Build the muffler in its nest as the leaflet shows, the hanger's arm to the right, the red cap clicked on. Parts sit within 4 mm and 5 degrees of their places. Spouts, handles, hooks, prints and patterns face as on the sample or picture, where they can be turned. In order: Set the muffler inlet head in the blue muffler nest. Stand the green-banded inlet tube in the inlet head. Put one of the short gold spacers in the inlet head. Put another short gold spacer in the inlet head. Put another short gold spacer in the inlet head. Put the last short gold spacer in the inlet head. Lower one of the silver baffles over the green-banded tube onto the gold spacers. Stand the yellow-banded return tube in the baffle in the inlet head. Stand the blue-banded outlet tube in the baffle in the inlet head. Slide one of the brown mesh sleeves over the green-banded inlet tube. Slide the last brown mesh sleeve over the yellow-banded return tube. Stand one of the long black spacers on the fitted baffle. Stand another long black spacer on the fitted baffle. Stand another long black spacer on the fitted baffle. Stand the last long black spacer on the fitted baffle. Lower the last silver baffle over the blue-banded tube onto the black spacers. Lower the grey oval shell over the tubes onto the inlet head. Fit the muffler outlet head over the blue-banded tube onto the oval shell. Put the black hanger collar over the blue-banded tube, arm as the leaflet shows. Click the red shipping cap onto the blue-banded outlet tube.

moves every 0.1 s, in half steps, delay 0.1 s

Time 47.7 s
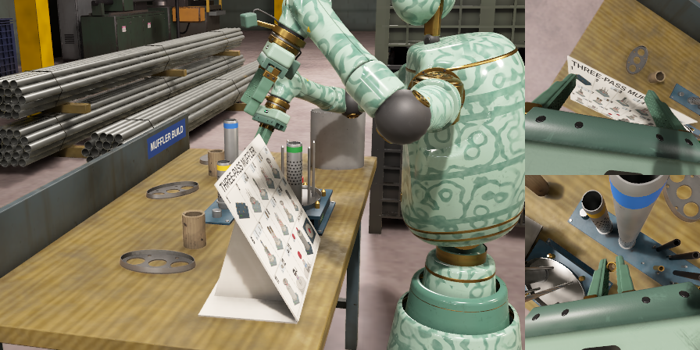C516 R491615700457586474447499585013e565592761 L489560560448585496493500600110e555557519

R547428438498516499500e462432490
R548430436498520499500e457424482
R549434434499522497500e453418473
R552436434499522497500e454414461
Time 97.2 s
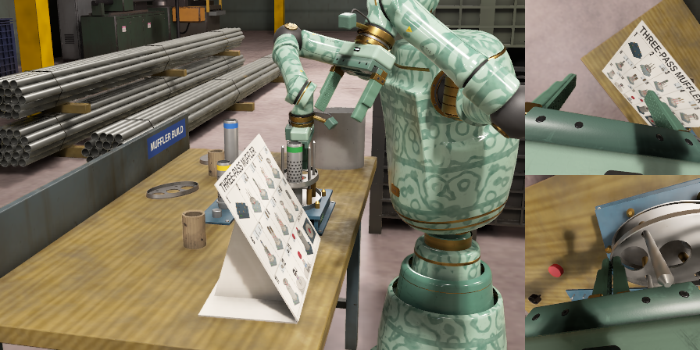C516 R523627689504598518478519404004e516543745 L529560540454585476455500589110e607557528

R500512500
hold
hold
hold
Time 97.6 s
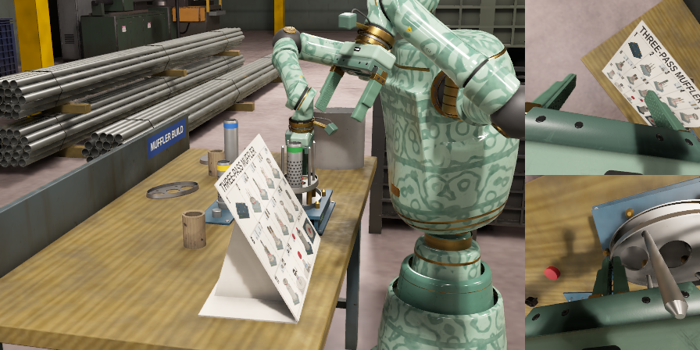C516 R523629689504598518478518404004e515545745 L529560540454585476455500589110e607557528

R502500501500500500510
R502500501500500500505
R502496501
R500478500
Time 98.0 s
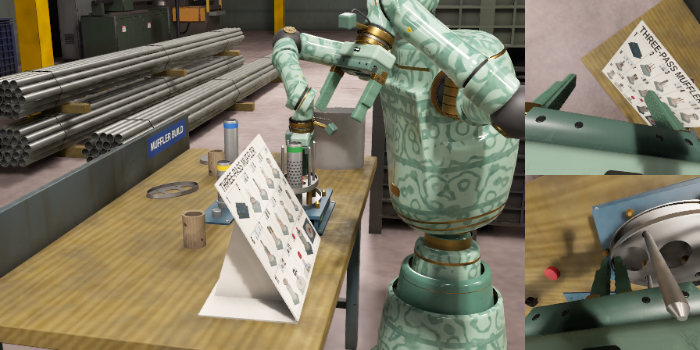C516 R523629689504598518478518404009e515545745 L529560540454585476455500589110e607557528

R500458500
R500446500500502500500
R497444501500506500500
R473450504497520501500
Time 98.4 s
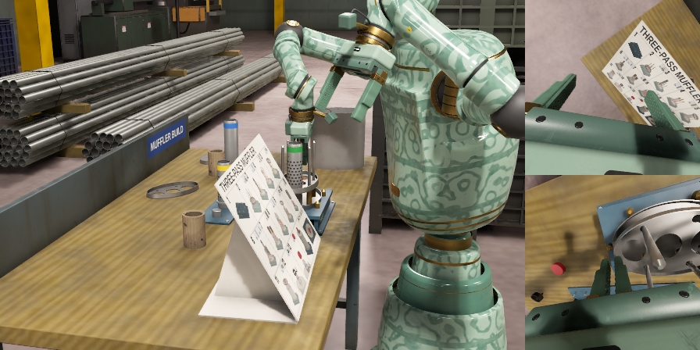C516 R523621689504598518477518404009e517540746 L529560540454585476455500589110e607557528

R445456508493534503500
R420464510491544504500
R405468511490550505500
R404478502491546506500
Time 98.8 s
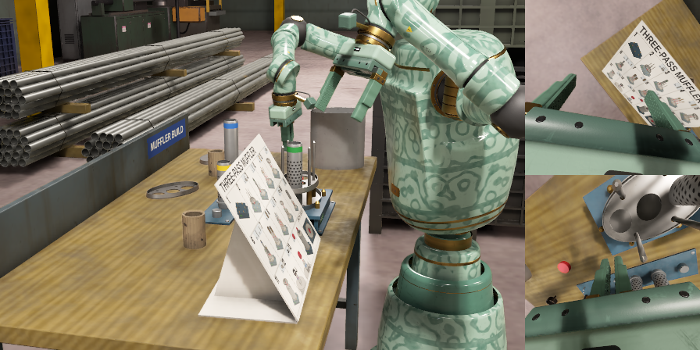C516 R510612690506599511452512413009e520537752 L529560540454585476455500589110e607557528

R409488494494542506500e495502490
R403496485496542507500
R394502480495544508500
R394506477495548508500
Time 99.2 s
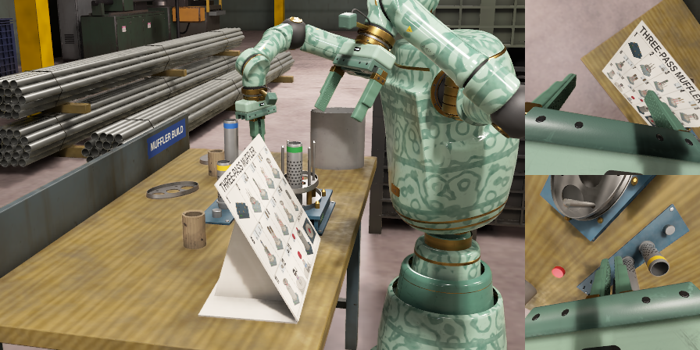C516 R489609689505600504427506432009e519538751 L529560540454585476455500589110e607557528

R396510476496548509500
R421514483497540508500
R448518488498530506500
R474512495500518504500
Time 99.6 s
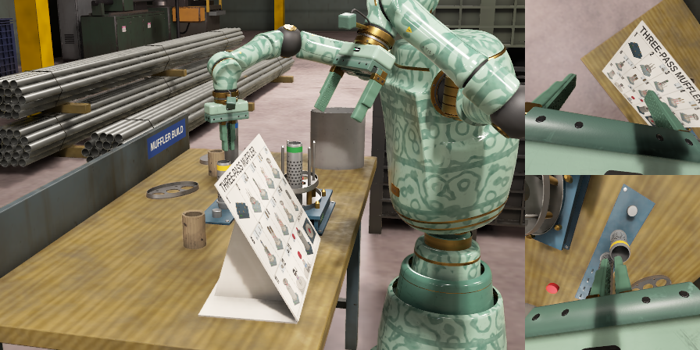C516 R470611685501600500409501459009e515543741 L529560540454585476455500589110e607557528

R492504497
hold
hold
hold
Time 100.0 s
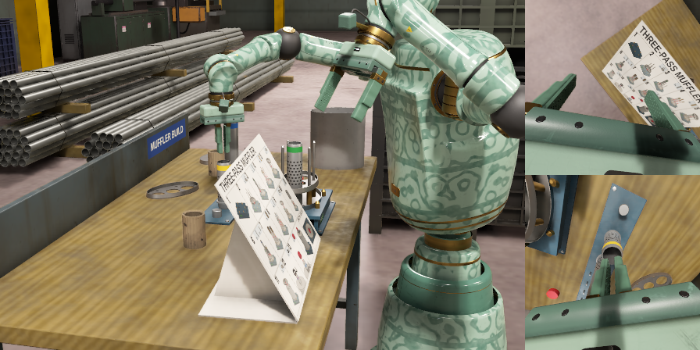C516 R468612684500600500407500464009e514545739 L529560540454585476455500589110e607557528

hold
R502508501499500502540
R502518501499500502540
R502522501500500500540
R500522500500500500514
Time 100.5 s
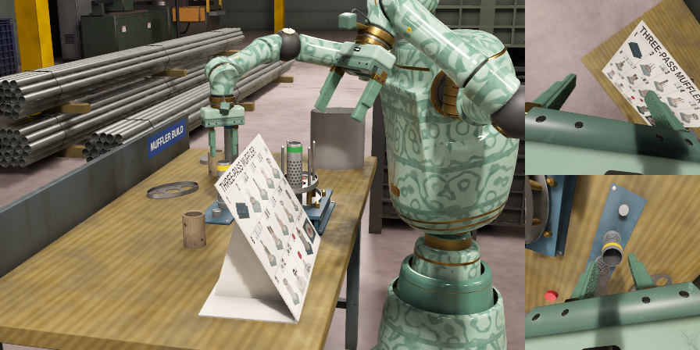C516 R468615684499600500407499464049e514546740 L529560540454585476455500589110e607557528

R500524500
R500528500
R502536501
R502538501
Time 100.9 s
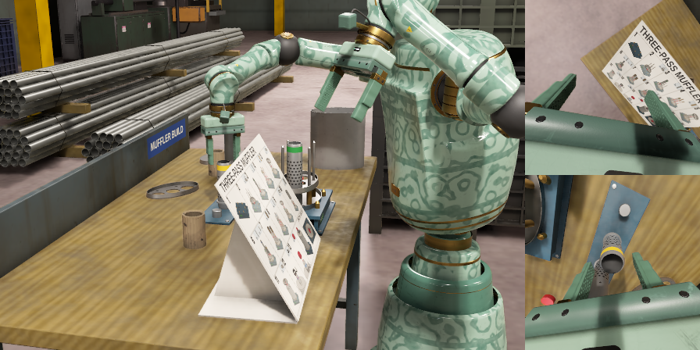C516 R468621684499600500407499464062e513549740 L529560540454585476455500589110e607557528

R502532501
R500524500
R501512498
hold
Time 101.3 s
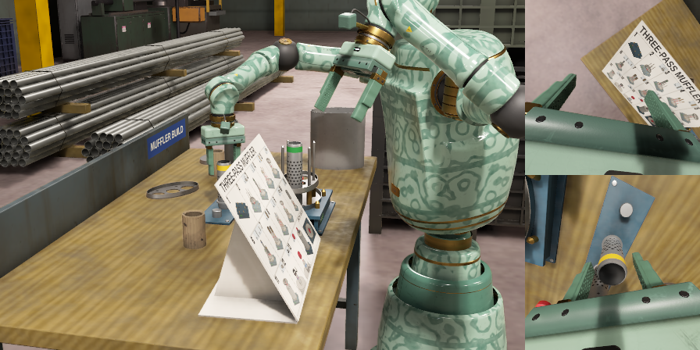C516 R468627684499600500407499464062e512553739 L529560540454585476455500589110e607557528

hold
hold
R501498503500500500472
hold
R500500500
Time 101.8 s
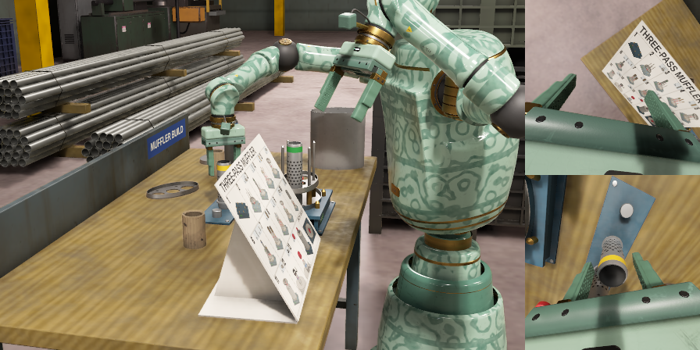C516 R468627684499600500407499464060e512553739 L529560540454585476455500589110e607557528

hold
R501490498
R500472500
R502454501
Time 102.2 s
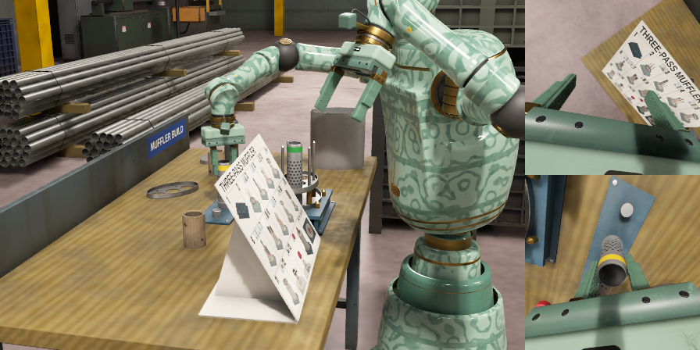C516 R468627684499600500407499464039e512553739 L529560540454585476455500589110e607557528

R502446501
R503444499
R503446499500498500500
R514442500500492500500
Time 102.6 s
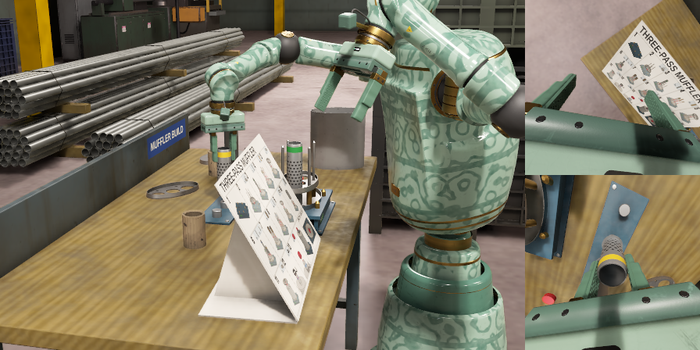C516 R468616684499600500407499464039e514547740 L529560540454585476455500589110e607557528

R533434500500484500500
R552426500500476500500
R565420502500474500500
R571416500501472498500
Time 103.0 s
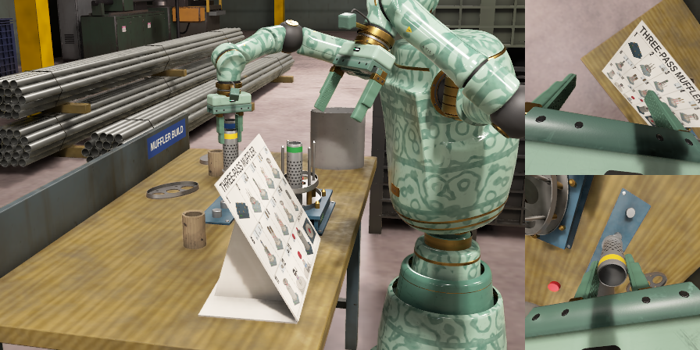C516 R475603684499600500411499454039e517539744 L529560540454585476455500589110e607557528

R571414500501470498500
R574416500501468498500
R579422499501468498500
R588434497500468500500
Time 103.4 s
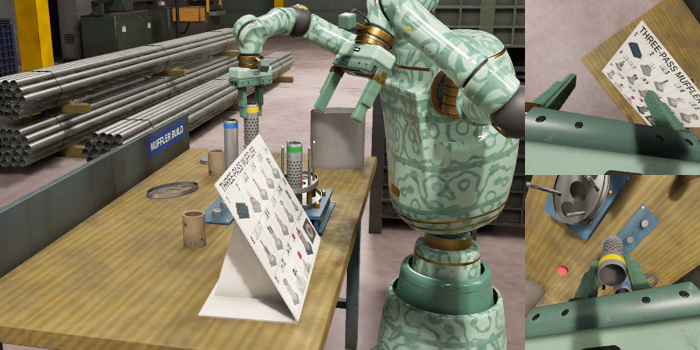C516 R490585684499600500424499435039e523528749 L529560540454585476455500589110e607557528

R596448495498468499500
R597468493499468497500
R595490492501468498500e515484510
R579516491501470498500e505496503
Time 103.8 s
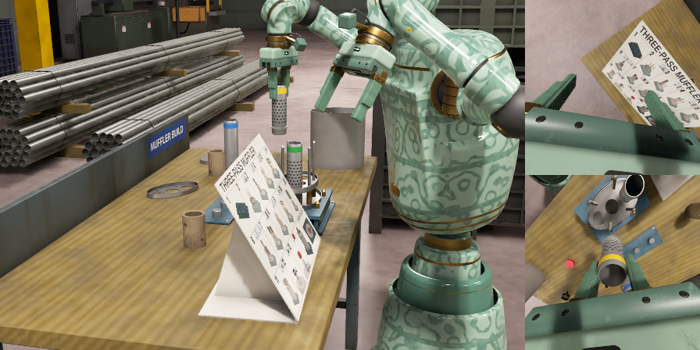C516 R509575683499600499441499419039e529521754 L529560540454585476455500589110e607557528

R556542491499472497500e491514499
R531570492499476497500e477532495
R514592493498480499500e471542493
R507588497498484499500
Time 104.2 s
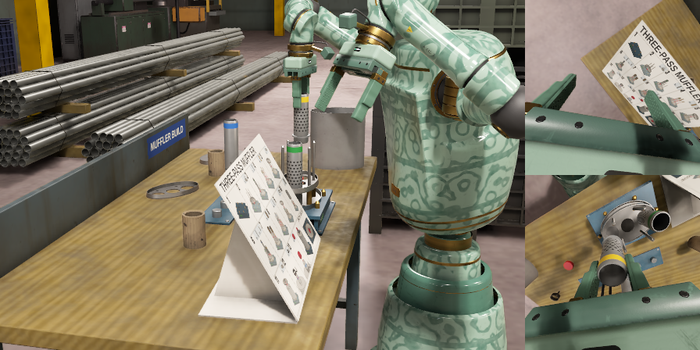C516 R521583681499600500459500409039e527524754 L529560540454585476455500589110e607557528

R504570498500490500500
R501540498500496500500
R500516500
hold
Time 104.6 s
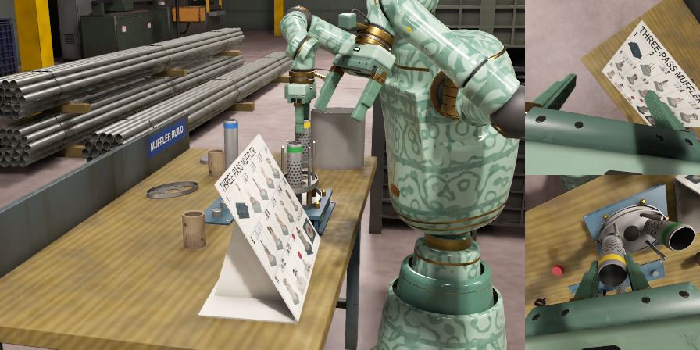C516 R522598681500600500466500406039e523531752 L529560540454585476455500589110e607557528

R502498501
hold
R500502500
R500512500
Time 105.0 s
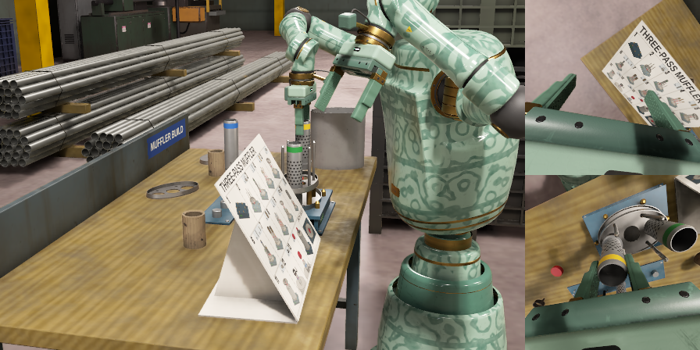C516 R522599681500600500466500406039e523531752 L529560540454585476455500589110e607557528

R500520500
R502522501
R502520501
R502518501
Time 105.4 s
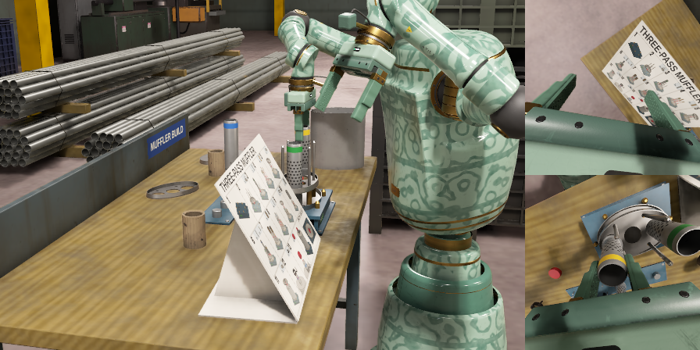C516 R522603681500600500466500406039e522533752 L529560540454585476455500589110e607557528

R502518501
R500520500
R500518500
R500516500
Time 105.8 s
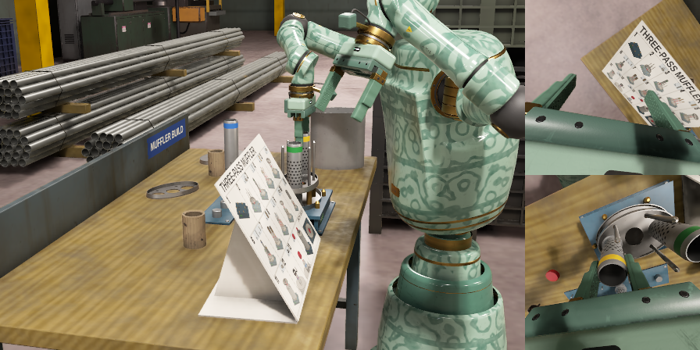C516 R522608681500600500466500406039e520535752 L529560540454585476455500589110e607557528

R499512502
hold
R502500501
hold
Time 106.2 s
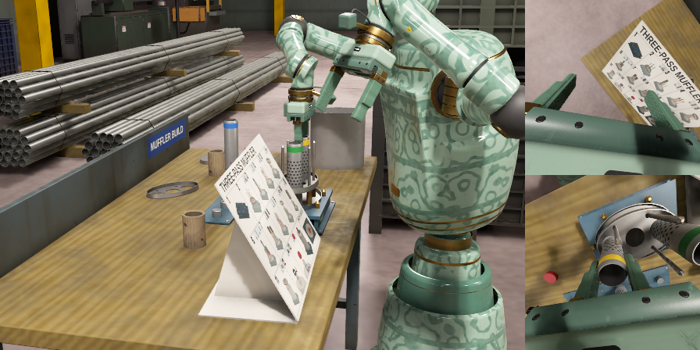C516 R521610681500600500466500406039e520537751 L529560540454585476455500589110e607557528

hold
R500500500500498500523
hold
R502500501500500500500
